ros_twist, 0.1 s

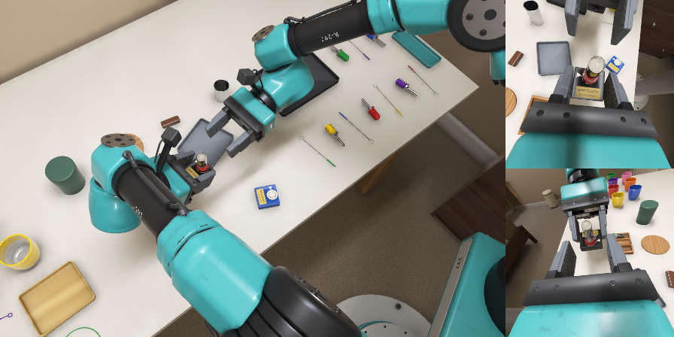R 705 -64 182, 26 95 -18, 96 -26 0, 52. L 721 6 150, -22 -82 -53, -97 26 1, 50. Camera 481 272 872, 18 -41 -90, -86 -51 5

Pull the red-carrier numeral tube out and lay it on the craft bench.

right_twist: {linear: {x: 0.000, y: 0.001, z: 0.000}, angular: {x: 0.00, y: 0.00, z: 0.00}}
right_gripper: {position: 0.052}
left_twist: {linear: {x: 0.000, y: 0.001, z: 0.000}, angular: {x: 0.00, y: 0.00, z: 0.00}}
left_gripper: {position: 0.040}
